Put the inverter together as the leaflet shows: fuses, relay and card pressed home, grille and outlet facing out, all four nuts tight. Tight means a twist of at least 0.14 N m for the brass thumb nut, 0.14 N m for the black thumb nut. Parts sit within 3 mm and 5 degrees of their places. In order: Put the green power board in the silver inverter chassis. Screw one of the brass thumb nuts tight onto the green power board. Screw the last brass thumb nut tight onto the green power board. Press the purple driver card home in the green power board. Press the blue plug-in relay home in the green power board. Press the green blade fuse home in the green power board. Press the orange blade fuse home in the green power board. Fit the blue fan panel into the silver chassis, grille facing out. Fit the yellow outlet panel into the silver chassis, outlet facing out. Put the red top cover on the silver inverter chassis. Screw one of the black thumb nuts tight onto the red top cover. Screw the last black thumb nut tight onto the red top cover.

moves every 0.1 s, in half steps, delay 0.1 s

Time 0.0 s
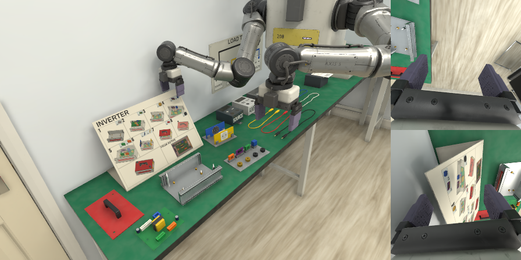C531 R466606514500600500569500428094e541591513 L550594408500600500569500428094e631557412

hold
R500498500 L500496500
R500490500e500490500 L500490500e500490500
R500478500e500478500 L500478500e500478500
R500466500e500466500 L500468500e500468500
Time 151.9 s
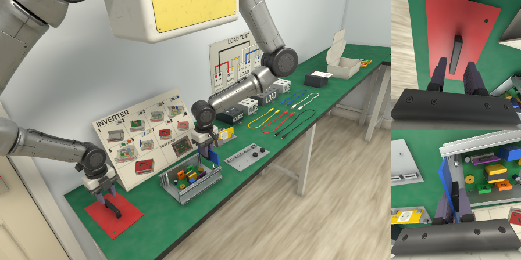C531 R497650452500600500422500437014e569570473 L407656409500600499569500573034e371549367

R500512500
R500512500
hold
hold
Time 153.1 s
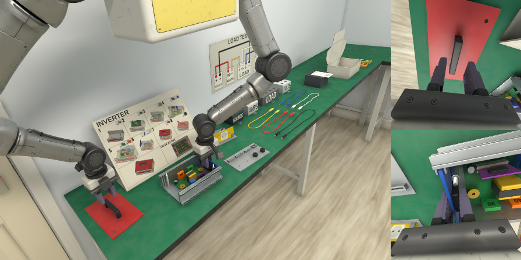C531 R497663452500600500422500437020e563573471 L406656409500600499569500573034e371549367

hold
hold
hold
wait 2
R500476500
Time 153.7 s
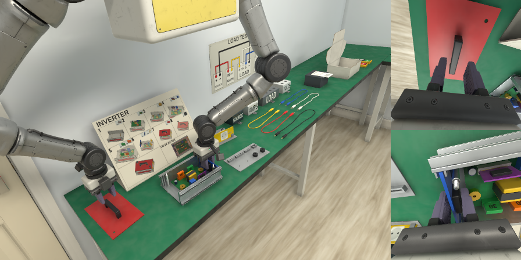C531 R497664452500600500422500437022e563573471 L407656409500600499569500573034e371549367

R501454506500496500500e521492516
R514446530500480498500e531486547
R527450556500462500514e536480575
R537462577500448500500e536472597
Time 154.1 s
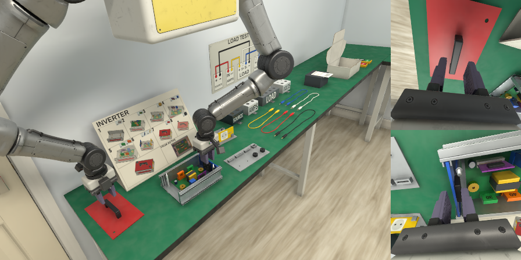C531 R498657454500600500426500432022e567571475 L406656408500600499569500573034e371549367

R544474585500442500500e530466606
R544482592500438500500e525460609
R544486594500438500500e519454604
R544488592500438500500e516450599
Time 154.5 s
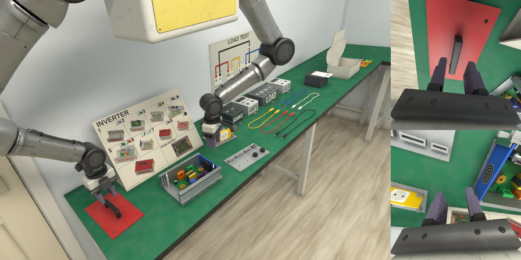C531 R506650471500600500460500408036e573564497 L406656409500600499569500573034e371549367

R546490591500438500500
R544494592500438500500
R544496592500438500500
R544498592500438500500
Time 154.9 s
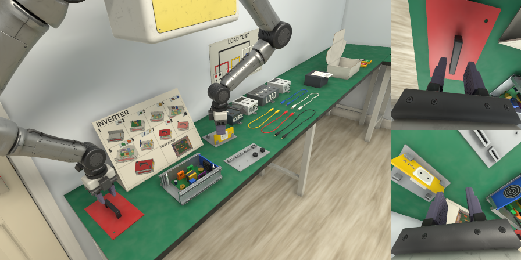C531 R516648491499600500506500400036e576553517 L407656409500600499569500573034e371549367

R543500588500440500500
R536504573500450500500
R526510554500462500500
R513518528500480500500
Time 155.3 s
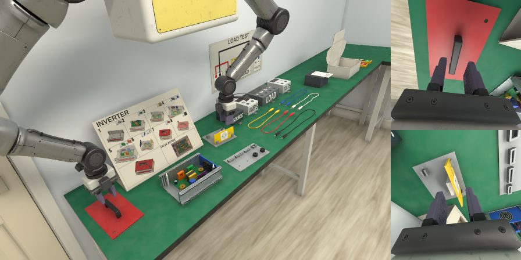C531 R524648510499600500547500412036e577542529 L407656409500600500569500573034e371549367

R504522509
R500516498
hold
hold
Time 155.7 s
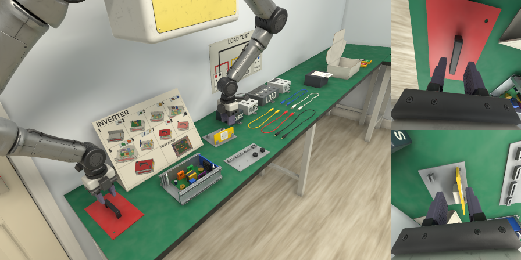C531 R526652514499600500555500416036e576542530 L406656409500600499569500573034e371549367

hold
R482506489500498500500
R465514478
R461532477
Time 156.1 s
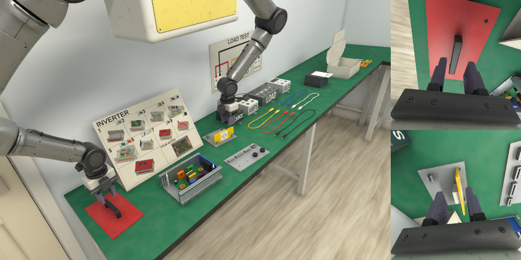C531 R525652513499600500555500416036e575543530 L407656409501600499569500573034e371549367

R472550483502500498500
R486550490
R495540495500500500464
R500524500
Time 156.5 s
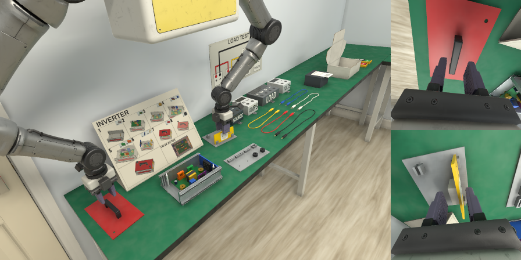C531 R519661509500600500555500417036e569552525 L406656409500600499569500573034e371549367

R500510500
hold
hold
hold
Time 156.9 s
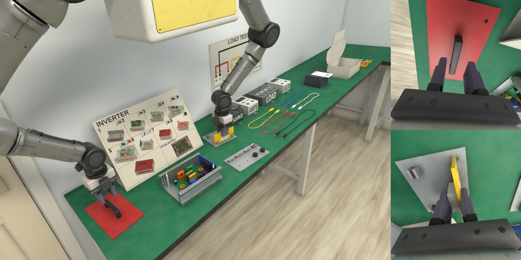C531 R518664509500600500555500417019e567554524 L406656409500600499569500573034e371549367

hold
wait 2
R500474500
R497448496500502500500
R483438473500514500500
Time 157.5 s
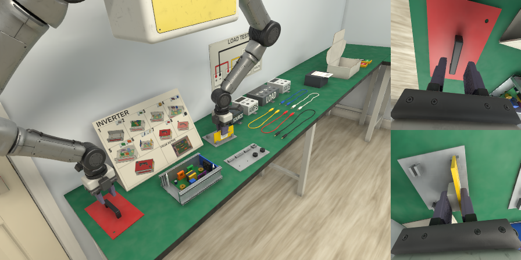C531 R518661509500600500555500416019e568553525 L406656409500600499569500573034e371549367

R461444442500528500500e506504489
R444458419500540500500
R439470412500544500500
R438480408500546500500
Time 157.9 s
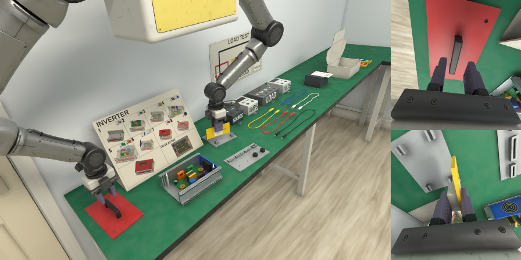C531 R510650496500600500535500406019e570553523 L406656409500600499569500573034e371549367

R438484408500546500500
R438486408500546500500
R438488408500546500500
R438490408500546500500
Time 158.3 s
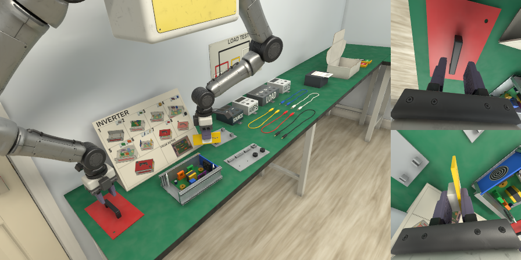C531 R497646476500600500501500400019e566565507 L407656409500600499569500573034e371549367

R438492408500546500500e459544410
R438492408500546500500
R438494408500544500500
R438496406500546500500
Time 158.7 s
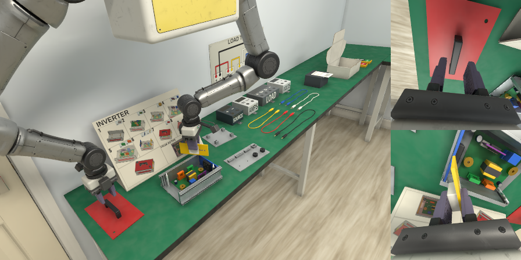C531 R483645456501600500466500406019e557575487 L406656409500600499569500573034e371549367

R438496408500546500500
R438496408500546502500e445510400
R438500410500544502500e442502407
R446504420500540500500e446498417
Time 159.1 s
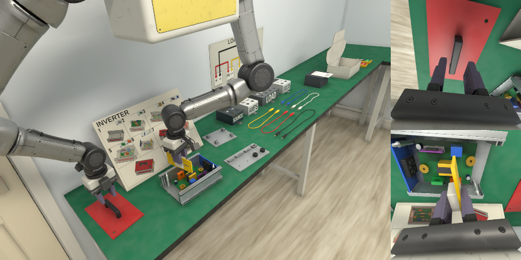C531 R470644435500600500436500423019e547579464 L407656409500600499569500573034e371549367

R458506437498532500500
R477516464498518500500
R492524489
R500518502
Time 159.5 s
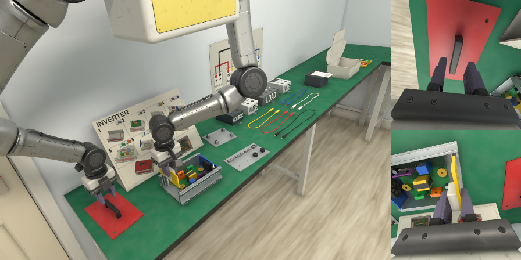C531 R463647424501600500423500437019e537578450 L406656408500600499569500573034e371549367

hold
hold
hold
R500504500502500500500
R500510500
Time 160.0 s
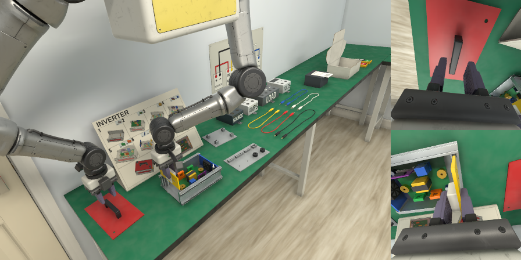C531 R463648424500600500423500436019e536578450 L407656409500600499569500573034e371549367

R498512500
R498512502
R500512500
R500510500
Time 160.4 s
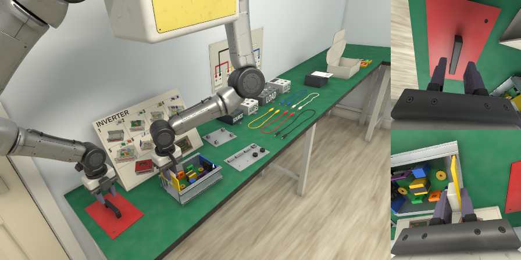C531 R463651424500600500423501436019e535578450 L407656409500600499569500573034e371549367

R500506500
hold
hold
R500518500
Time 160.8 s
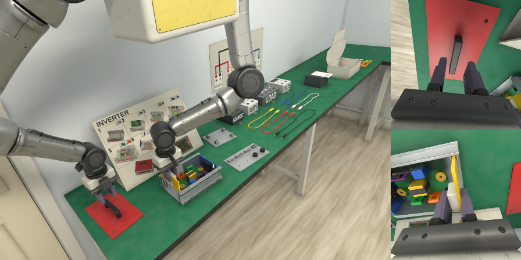C531 R463652424500600500423501437019e535578450 L407656409500600499569500573034e371549367

R500538500
R500546500
R500544500500500500510
R500534500500500500508
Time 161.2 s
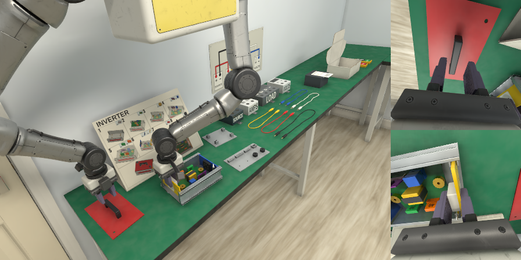C531 R463660424501600500423501436019e532579450 L407656409500600499569500573034e371549367

R500522500
R500512500
R500504500
hold
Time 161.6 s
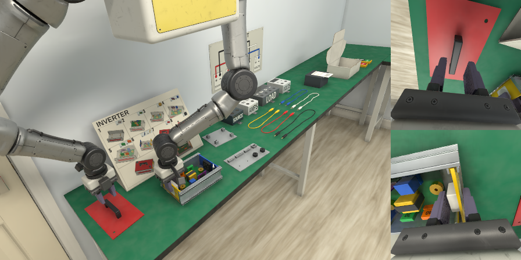C531 R463664424500600500423501436027e529579450 L407656409500600499569500573034e371549367

hold
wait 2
R502472500 L505514493
R504442501500498500500e534498508 L510530488
R516420507500492500500 L512542490
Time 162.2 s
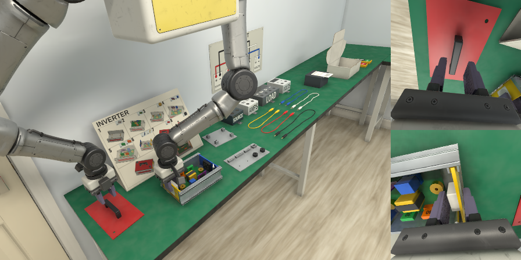C531 R463662424500600500423500436027e531579450 L407657408500600499569500573034e372550367

R525408516500486500540 L505548495
R539406521500478500540 L502544500
R551412525500472500540 L500534500500500500466
R561420533500464500540e567492555 L500520500
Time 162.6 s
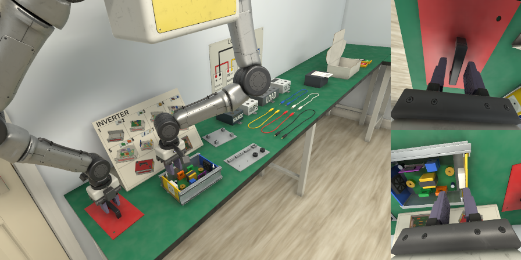C531 R468643427500600500430500429027e543578454 L408667407501600499569500573034e376555370

R570428538500458500540e566490569 L500508500
R577438543502456500540e567486575 L500502500
R583446543502452500540e568480579
R586454545500450498537e565472586
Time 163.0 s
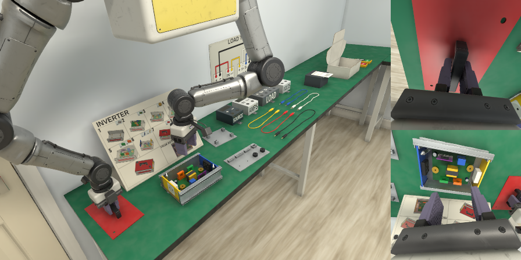C531 R482628435499600500453500412057e557575468 L408670407501600499569500573016e377557371

R588462547500448498500e564464592
R590468548500448500500e563456596
R592472548500448500500
R593476550500446500500
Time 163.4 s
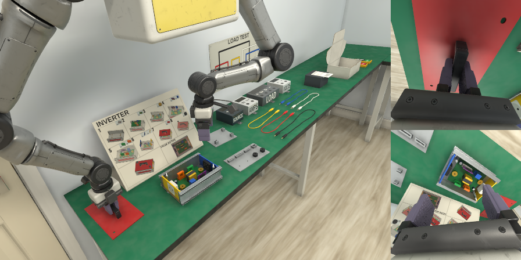C531 R501619445499600500489500401093e571568487 L408670407501600499569500573016e377557371

R593482550500446500500
R593486550502446500500
R592490546500448500500
R579498540500454498500
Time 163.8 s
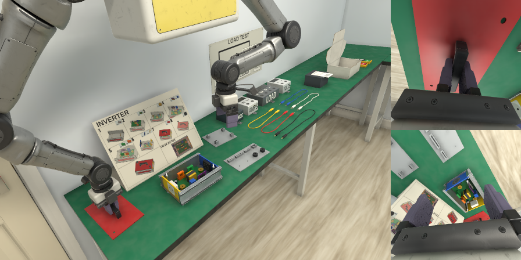C531 R521614456499600500529501404094e583553507 L408670407501600499569500573016e377557371

R561508533500464498500
R532518518500480500500
R511524506
hold
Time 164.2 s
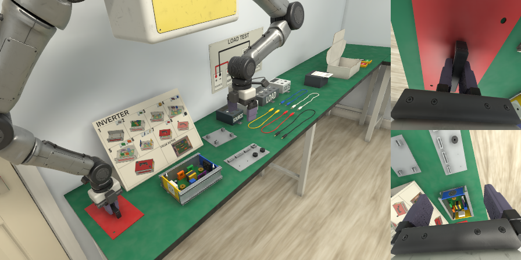C531 R534616463500600500554500416094e588541517 L408670407501600499569500573016e377557371

R500506498
hold
R500500500
L500496500
L500474500
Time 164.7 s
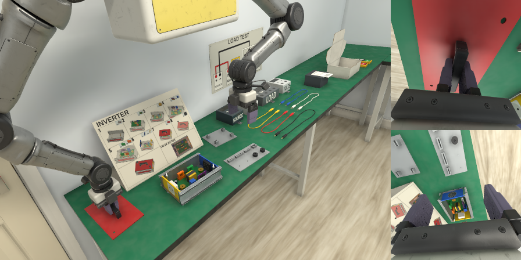C531 R534618462500600500554500416094e588541517 L408670407500600499569500573016e377557371

L500448500
L498426500
L502410502502498500500
L520404508500490500500
